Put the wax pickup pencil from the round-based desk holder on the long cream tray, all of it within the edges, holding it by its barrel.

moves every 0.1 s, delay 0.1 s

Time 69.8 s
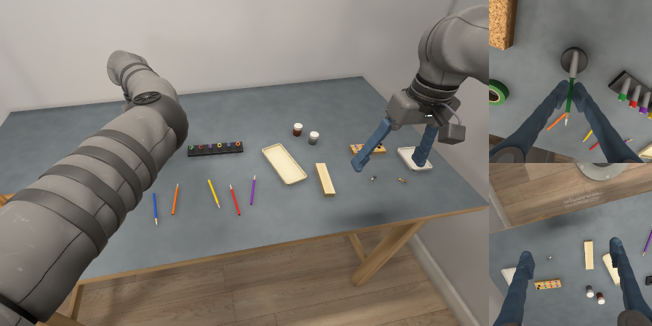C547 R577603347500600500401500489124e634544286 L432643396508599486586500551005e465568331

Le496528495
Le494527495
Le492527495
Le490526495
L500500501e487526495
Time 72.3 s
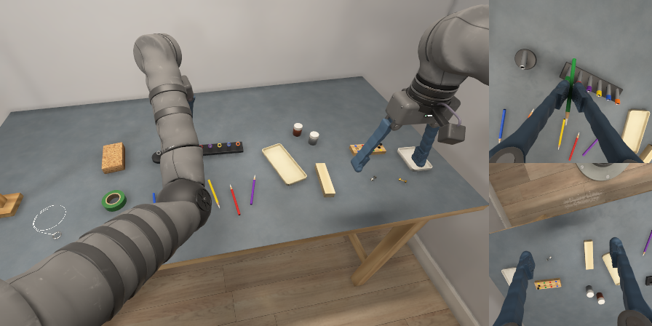C547 R577603347500600500401500489124e634544286 L459626407502596529592487537005e472602315

L567501501510503500500e499522484
L567503494507502500500e497517487
L567505490505502499500e496514490
L566507487504502499500e495511493
L565510486503502499500e496507496
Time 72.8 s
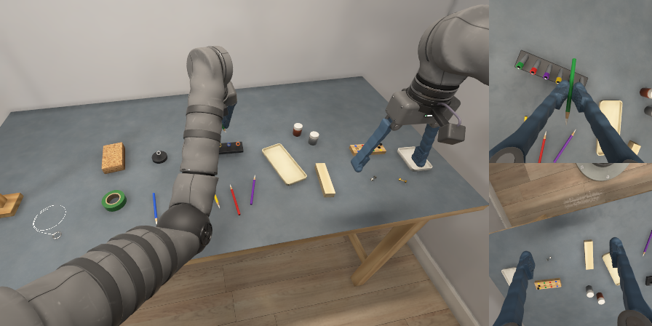C547 R577603347500600500401500489124e634543286 L491626406502591542593484532005e471609309

L563513484503501499500e497505497
L563516483502501499500e502503497
L561520482502501499500e506502495
L558523482e511501494
L553526482501501499500e511501493
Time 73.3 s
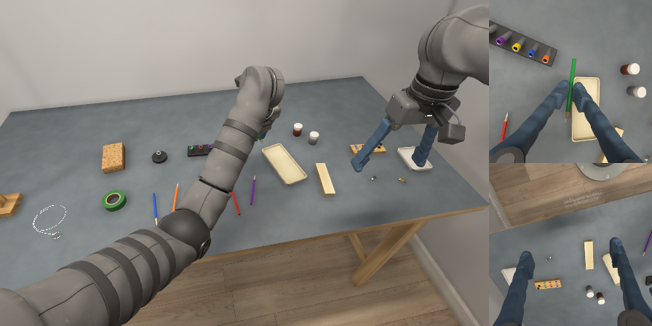C547 R577603347500600500401500489124e634543286 L515632400502590545594483530005e473610308

L545525483e511502493
L533522486e506502495
L521516491e501501498
L511509495e498501501
L504503498500500500500
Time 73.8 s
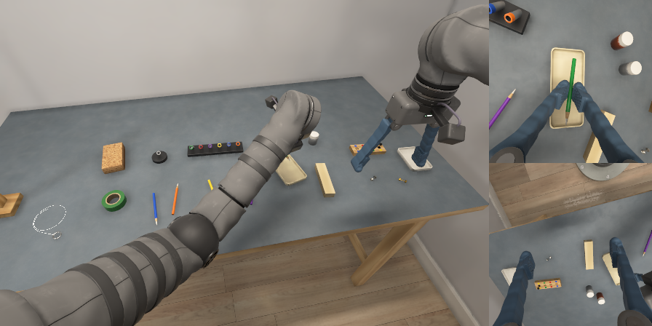C547 R577603347500600500401500489124e634543286 L530641394503589545594482529005e475611306

hold
hold
hold
L500509502501500500500
L501518504502500500500
L502524504
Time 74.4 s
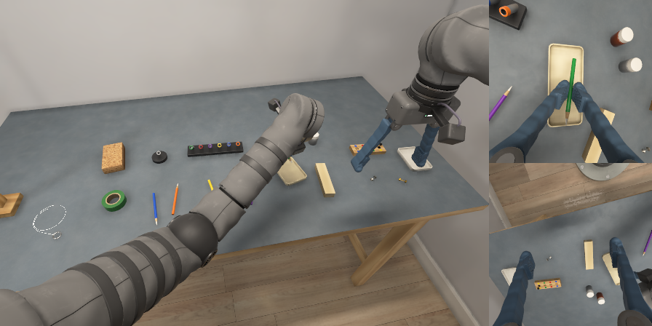C547 R577603347500600500401500489124e634544286 L531644394502589546594482529005e476611305

L502524503502500500500e498506495
L501520501e494504499
L500517500e492503501
L500510500e495502501
L500505500
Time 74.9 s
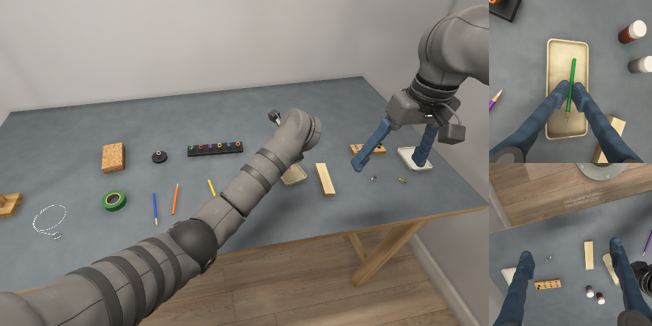C547 R577603347500600500401500489124e634544286 L531653395502588547594482529005e474613304

hold
hold
L500500500500500500511
hold
hold
hold
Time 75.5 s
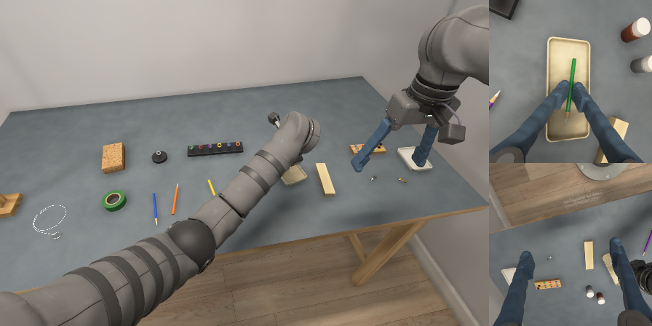C547 R577603347500600500401500489124e634544286 L531653395502588547594482529016e474613304

L500499500
L500493500
L500484500500500500540
L498473499500500500540
L494465498500500500540
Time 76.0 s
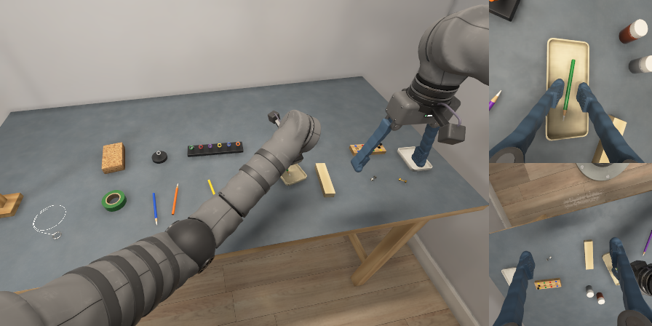C547 R577603347500600500401500489124e634544286 L531649395502588547594482529056e474612305

L488457497500500500540e486491515
L483454495500500501540e481490518
L481456495500500501533e479488519
L483460494e481488518
L486469495
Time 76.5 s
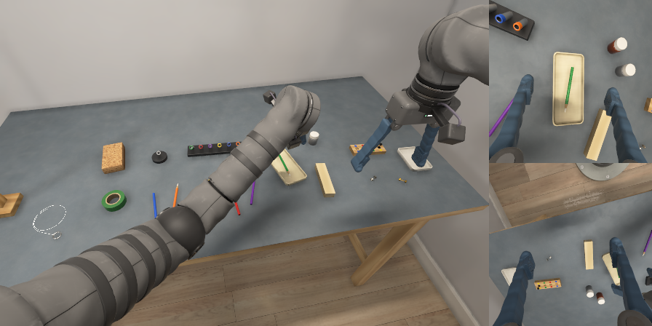C547 R577603347500600500401500489124e634544286 L526632393502588548594482529124e467609312

L490478497
L494488499
hold
hold
hold
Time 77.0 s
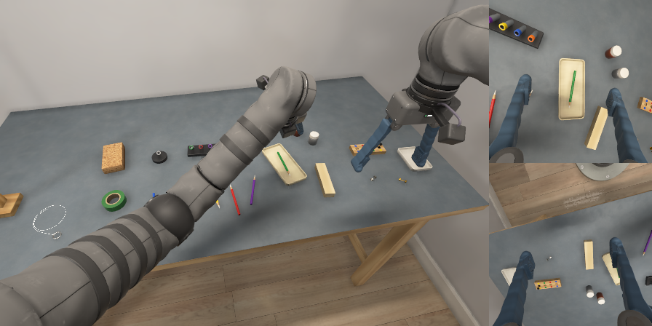C547 R577603347500600500401500489124e634544286 L522624392502588548594482529124e464606315

hold
hold
hold
hold
hold
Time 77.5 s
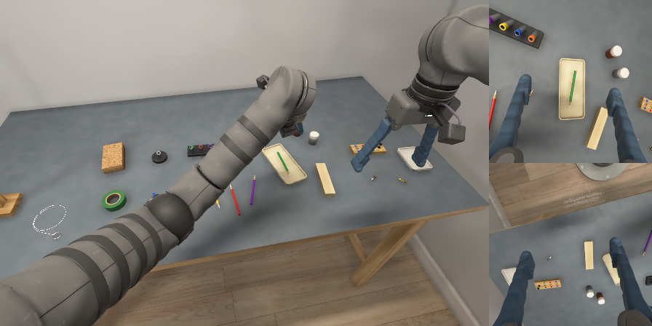C547 R577603347500600500401500489124e634544286 L522624392502588548594482529124e464606315

hold
hold
hold
hold
hold
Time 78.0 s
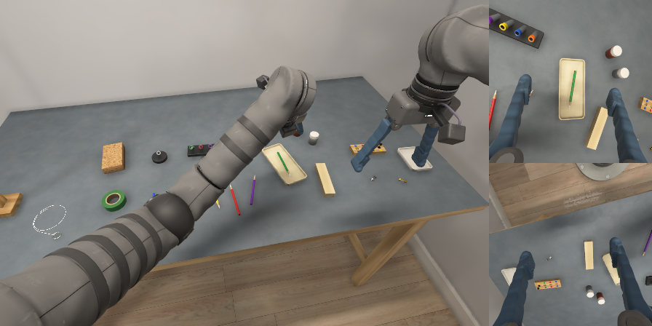C547 R577603347500600500401500489124e634544286 L522624392502588548594482529124e464606315

done
